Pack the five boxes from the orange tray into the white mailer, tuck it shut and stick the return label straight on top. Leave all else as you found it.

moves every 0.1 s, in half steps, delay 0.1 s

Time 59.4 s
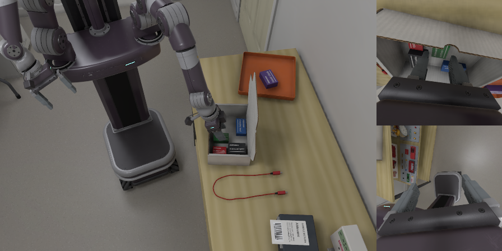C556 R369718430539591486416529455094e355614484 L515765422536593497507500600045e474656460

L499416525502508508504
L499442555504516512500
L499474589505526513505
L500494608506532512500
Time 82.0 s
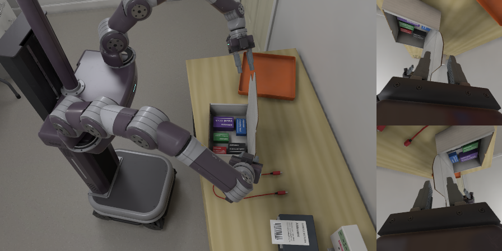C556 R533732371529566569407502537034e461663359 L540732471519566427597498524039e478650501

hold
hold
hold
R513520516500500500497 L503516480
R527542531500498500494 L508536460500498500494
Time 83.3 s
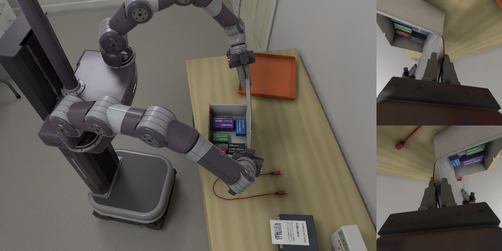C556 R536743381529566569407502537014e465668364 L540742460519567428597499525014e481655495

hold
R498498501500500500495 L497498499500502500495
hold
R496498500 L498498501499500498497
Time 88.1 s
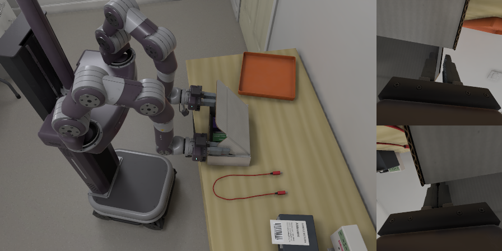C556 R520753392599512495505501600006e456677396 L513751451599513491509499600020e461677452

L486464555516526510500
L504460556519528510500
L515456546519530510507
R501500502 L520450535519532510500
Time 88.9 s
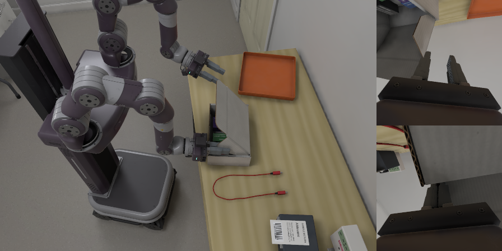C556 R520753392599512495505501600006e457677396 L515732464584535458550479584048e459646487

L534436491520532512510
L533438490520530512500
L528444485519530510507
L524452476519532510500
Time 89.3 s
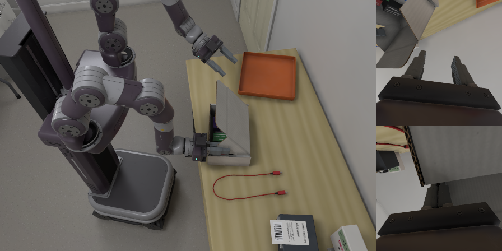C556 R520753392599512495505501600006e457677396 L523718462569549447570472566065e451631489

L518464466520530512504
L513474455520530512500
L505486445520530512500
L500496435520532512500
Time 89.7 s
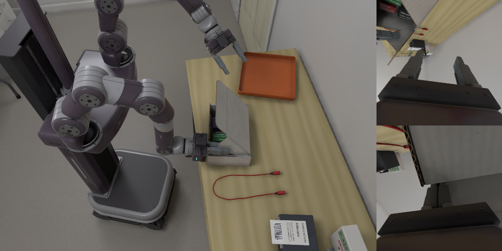C556 R520753392599512495505501600006e457677396 L527711455551563442585471544069e450626487

L496502428519532510500
L492508423519530510500
L490510424520530512500
L492510423520530512500
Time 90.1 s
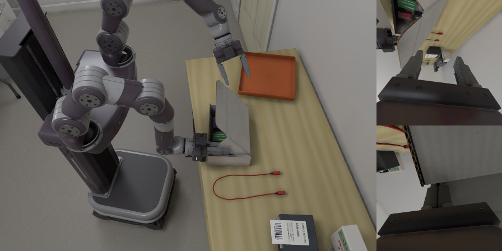C556 R520753392599512495505501600006e457677396 L527713439532575442595475519069e455626480

L487512428517528511500
L478518435516526510500
L468526456512520510500
L459532481
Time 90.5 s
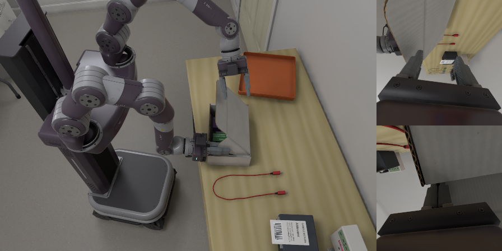C556 R520753392599512495505501600006e457677396 L524716424513585449598482496069e461630472

L462538500501502502500
L471546504
L481554503
L496562502
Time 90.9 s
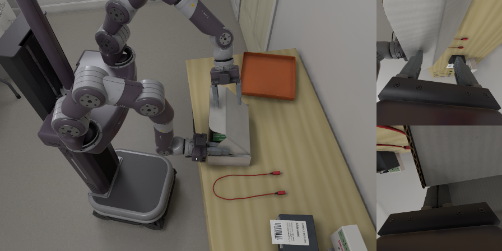C556 R519753392599512495505501600006e457678396 L517725423510586449599484493069e461631469

L507554501499500498483
L512544501
L512532501500498496481
L507526501501500493500
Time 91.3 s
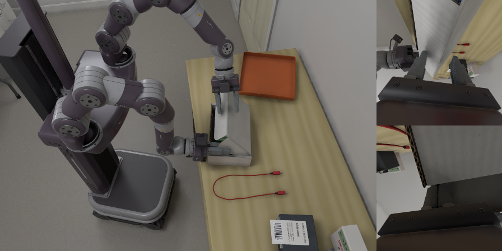C556 R520753392599512495505501600006e457678396 L518735423510586449599485493039e466636468

L509516500500500491500
L505510502
hold
hold
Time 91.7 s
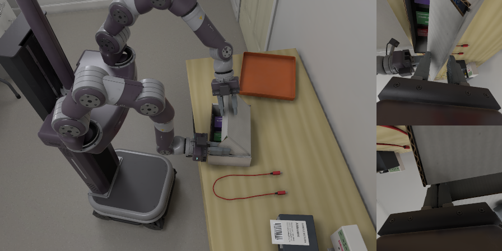C556 R520753392599512495505501600006e457677396 L520737423513585449598481493037e467638467

hold
R496498502500500500514
hold
hold
L501502502500498500497
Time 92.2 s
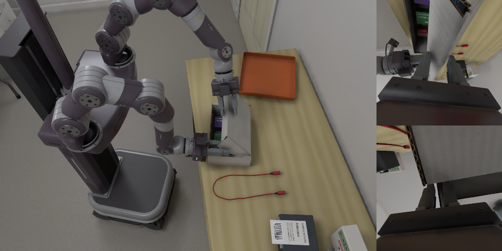C556 R520753392599512495505501600020e457677396 L520737423513585449598481493037e467638467

R476496501 L501502502500498500496
R434490503 L501502502
R424480483e490486485 Le503504501
R446472449
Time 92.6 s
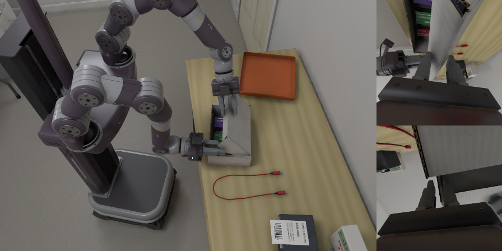C556 R513752393599513495505501600020e455676397 L520737423513585449598481494035e467638467

R482470422497500499500 L495506498498500492500
R500468405496498500500 L484516499497500477500
R511470404488496502500 L476526501499500467503
R516476413475494504500 L472530503499500464500
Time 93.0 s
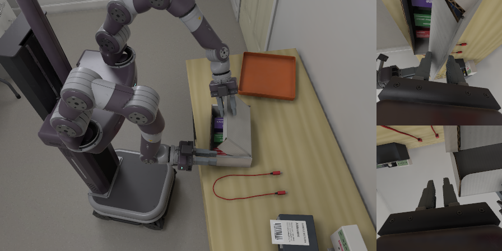C556 R507746378599513496504503600020e452670381 L519739423520583448596473494034e465638467

R517486428469494505500 L473532505498500465500
R519492441465492507500 L474534507498498465497
R519496454465492507503 L475536508498498474505
R517498459465492507500 L475540508500500491500
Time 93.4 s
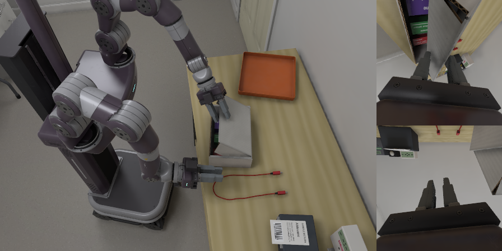C556 R511743361599516498498525597020e448665366 L513746423541574447585448494037e455645468

R518498461465492507500 L476534506503500510506
R520500465465492507500 L479524504502500526500
R518500466465492507500 L479520504501500533512
R516500465465492507500 L478526505503500537500
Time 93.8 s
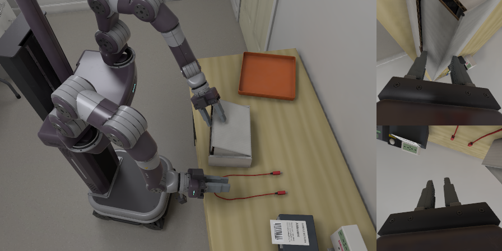C556 R516743351598521500489552585023e446664360 L508753424536577447589455494063e459648467

R516498465465492507503 L478532505504500529500
R516498462465492507500 L480538506503500519500
R517498464465492507500 L487534505500500509500
R516500465466492509500 L493528504
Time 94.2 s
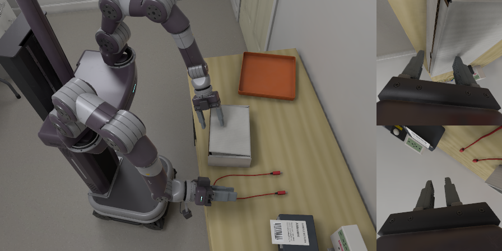C556 R520744343597526500481572567026e445664357 L504760424521583449596471493064e465650465

R516500465464492509500 L495518503501498502497
R517498464463492508500 L496508502501498502497
R517500464465492507503 L496484502
R516500462465492507500 L497442504
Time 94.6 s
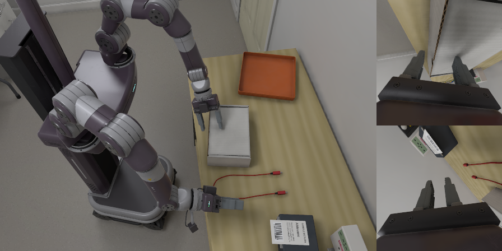C556 R524744336595531499473584547026e445664355 L504762424522583449596471494062e466652464

R515498463465492507500 L515416517498494505482
R515498463465492507500 L537428542496486513500
R517498464465492507500 L558448560492478520478
R518500466465492507500 L568464571491474522500
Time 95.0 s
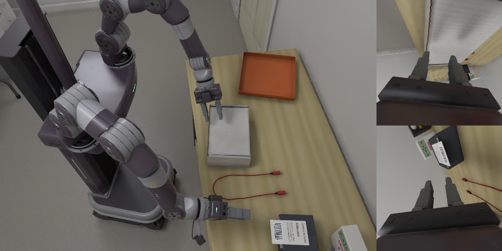C556 R527744327594535497467592522029e445665352 L507749428520583449597476499043e464641469

R515498472473494505500 L570470574493472522479
R505498488486498503500 L567470573493472522500
L550476557495478516500
L524488528
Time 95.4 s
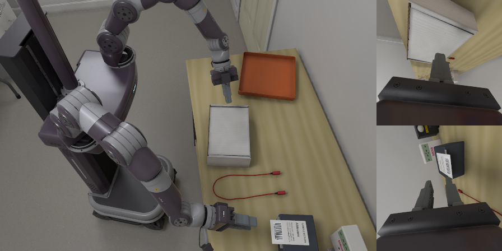C556 R531745321593538495462593502029e446667351 L522742444517583447598493520000e471640479

hold
hold
hold
hold
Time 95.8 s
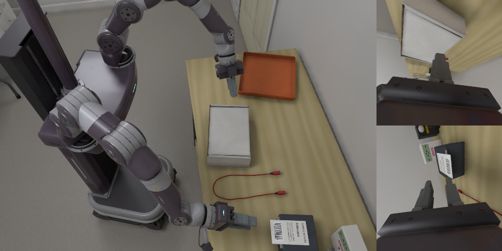C556 R531745321592538494462593502029e446667351 L526741447517583447597496524000e472640481

hold
R499498503 L499500503
hold
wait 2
R520526499501500488500
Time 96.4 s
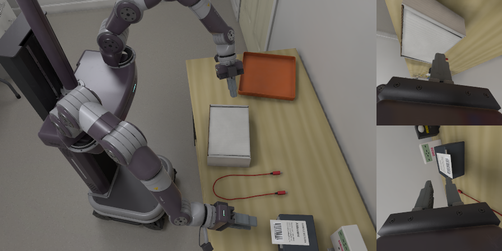C556 R531745321592538494462593502029e446667351 L526741447517583447597496524000e472640481

R540554495500500478500
R548566493498502474500
R546560494498502474500
R540540499498502483500
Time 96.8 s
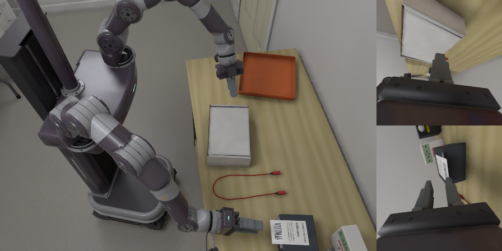C556 R538754320596526494474597502029e451683349 L526741447517583447597496525000e472640481

R537520501498502492500
R534508500
R530502500499500498471
R518498500
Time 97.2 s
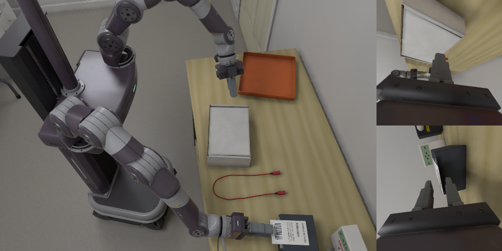C556 R547761320598518493482598501029e455697350 L526741447517583447597496525000e472640481

R504494500
R500494500 L498498501
hold
hold
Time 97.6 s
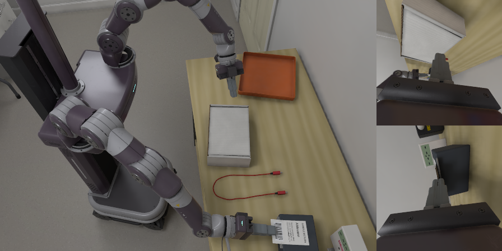C556 R550760320598517494483598501000e455698351 L526741447517583447597496524000e472640481

R494478501
R487456500
R479448502
R479444507
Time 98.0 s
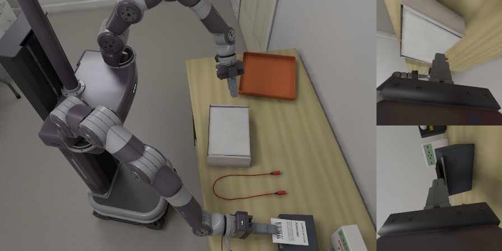C556 R549756320598518493482598501000e455693351 L526741447517583447597496524000e472640481

R476448524
R473454543
R469472570
R466490592
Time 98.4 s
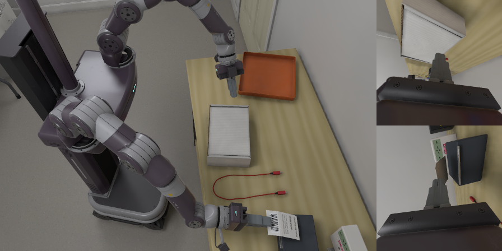C556 R544746324598518493482598501000e452680353 L526741447517583447597496524000e472640481

R467498601
R467500601
R467500601
R467500601
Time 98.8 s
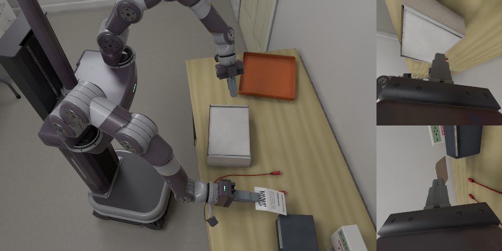C556 R537745344598518493482598501000e452673364 L526741447517583447597496524000e472640481

R466500599
R465500602
R467500601
R467500601
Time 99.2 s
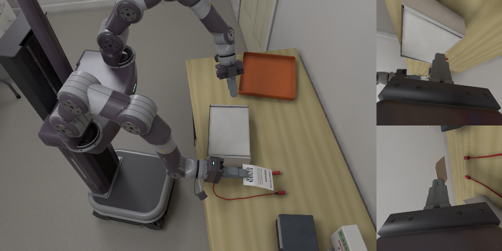C556 R529745369598517493483598501000e451669380 L526741447517583447597496524000e472640481

R466500599
R466500599
R466502599500500500500
R466500599
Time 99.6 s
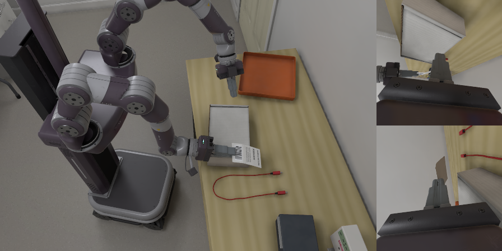C556 R521745390598517493483598501000e450668397 L526741447517583447597496524000e472640481

R466500599
R466500599
R466500596
R468500591
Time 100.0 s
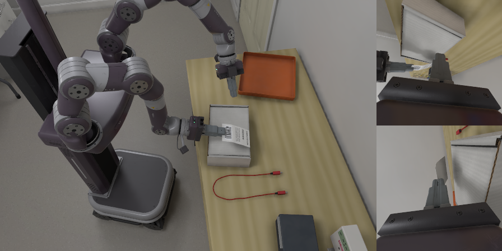C556 R515746409598518493482598501000e446668411 L526741447517583447597496524000e472640481

R479500556
R493498517
hold
hold
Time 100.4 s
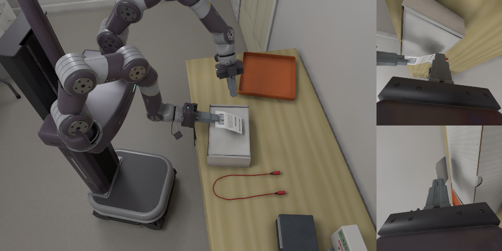C556 R511746422598517493483598501000e442668421 L526741448517583447597496524000e472640481

hold
hold
hold
R498500496
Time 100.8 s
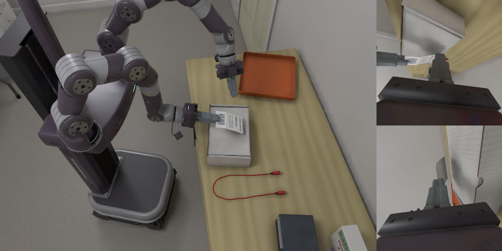C556 R511746422598517493483598501000e442668421 L526741447517583447597496524000e472640481

hold
R496498497
hold
hold
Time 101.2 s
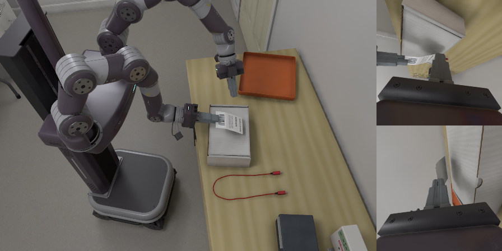C556 R511746422598518494483598501000e442668420 L526741447517583447597496525000e472640481

R498512496 L502510465500512500500
R498528496 L505522432500526500500
R497536495500502500500 L507528418500532500500
R497534495 L508528419502530499500
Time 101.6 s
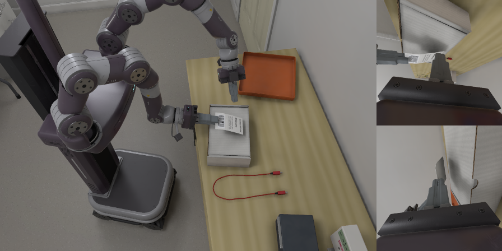C556 R511749421598517493483598501000e443671421 L527743440511583446599496515000e475644477

R495532496500502500500 L504528426502526499500
R494528497 L503530436500520500500
R495518498 L500534448499512498500
L499538462499506498500
